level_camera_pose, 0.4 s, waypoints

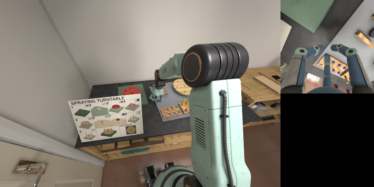R 127 604 479, -2 100 4, 96 0 30, 24, tips 0 -20 146, 17 10 147, -17 10 146. Base. Camera 692, 0 74 67, 100 0 0
R532651370498600504596500530024t500500500i500500500m500500500 B500500500

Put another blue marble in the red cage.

R550651354500600502598500520024t500501500m499500500
